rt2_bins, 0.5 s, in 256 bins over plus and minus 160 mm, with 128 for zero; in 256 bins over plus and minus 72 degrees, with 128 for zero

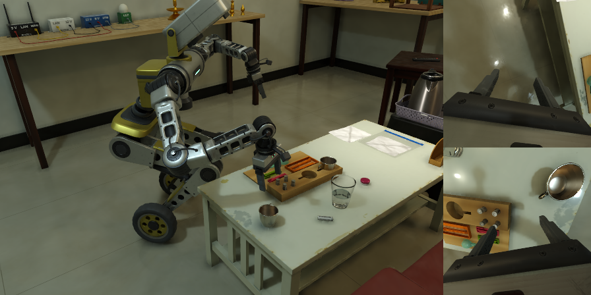R 442 -344 104, 12 12 -99, -46 -87 -16, 90. L 356 329 173, 34 0 -94, 23 -97 8, 74. Base. Camera 491 -1382 780, -18 86 -47, 98 19 -3

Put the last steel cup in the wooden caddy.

0 130 49 114 118 139 57 46 128 128 128 128 128 128 84 128 128 128
